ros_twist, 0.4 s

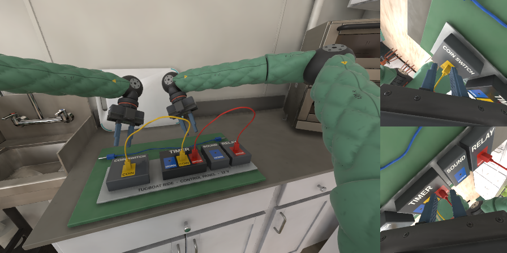R 616 -207 125, -64 -14 -76, -31 -85 42, 27. L 621 36 119, -61 25 -75, 18 -88 -43, 27. Camera 149 -33 387, 84 -31 -44, -34 -94 0

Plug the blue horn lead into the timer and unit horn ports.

right_twist: {linear: {x: 0.067, y: -0.148, z: 0.008}, angular: {x: -0.92, y: -0.69, z: -0.52}}
right_gripper: {position: 0.027}
left_twist: {linear: {x: 0.098, y: 0.060, z: 0.018}, angular: {x: 0.81, y: -0.79, z: 0.56}}
left_gripper: {position: 0.027}
